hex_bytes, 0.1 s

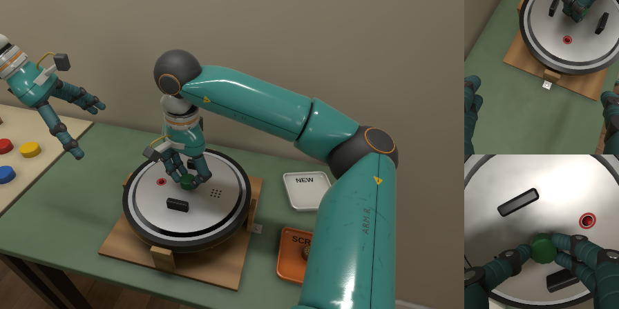R -78 445 405, -1 100 1, -80 -1 61, 22, tips 0 -19 144, 12 18 146, -12 21 146. L -282 363 463, 52 85 6, 11 0 -99, 126, tips 0 76 146, 12 -74 147, -12 -74 147. Camera 1375, 2 68 73, 100 -3 0

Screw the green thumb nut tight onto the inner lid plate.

800800800800800800F1F800800800800800800800800800800800800800800800000800800800800800800800800800
